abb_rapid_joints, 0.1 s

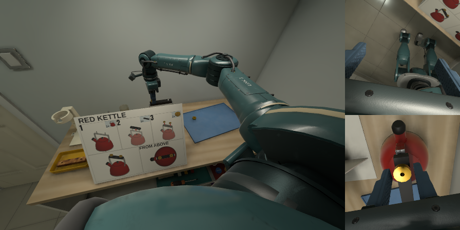R joints 92 35 -94 65 -88 88 136, 587 -254 197, 1 1 -100, 96 -28 1, 35. L joints -24 138 61 98 137 -103 49, 357 215 499, 0 0 -100, 0 -100 0, 110. Torso joints 432. Base. Head -34 43. Camera 98 -47 565, 60 -41 -68, -57 -82 0
T_ROB_R: MoveAbsJ [91.6,34.6,-93.6,64.9,-87.5,87.6,136.2], vmax, fine, tool0;
T_ROB_R: g_MoveTo 35.3;
T_ROB_L: MoveAbsJ [-24.4,137.6,60.9,98.4,137.3,-103.5,49.3], vmax, fine, tool0;
T_ROB_L: g_MoveTo 110.0;
Set_torso [432.2];
Set_base [0.0,0.0,0.0];
Set_head [-34.4,43.0];

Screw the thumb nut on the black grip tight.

T_ROB_R: MoveAbsJ [91.2,34.5,-92.9,64.6,-87.8,88.1,107.1], vmax, fine, tool0;
T_ROB_L: MoveAbsJ [-24.4,137.6,60.9,98.4,137.3,-103.4,49.4], vmax, fine, tool0;
Set_base [0.0,0.2,0.0];
